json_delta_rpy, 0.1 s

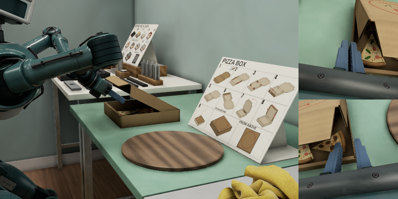R 435 -100 914, 79 -2 -61, -1 -100 2, 24. L 459 151 912, 81 1 -59, -5 -99 -9, 4. Base. Camera 57 -1303 1198, 37 90 -22, 92 -38 0

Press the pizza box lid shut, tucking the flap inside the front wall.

{"right": {"position": {"x": -9.7, "y": 4.2, "z": 5.0}, "rotation": {"roll": -3.1, "pitch": 4.0, "yaw": 3.6}}, "left": {"position": {"x": 3.1, "y": 5.6, "z": 9.4}, "rotation": {"roll": 5.6, "pitch": 3.4, "yaw": -6.2}, "grip": 0.06}}
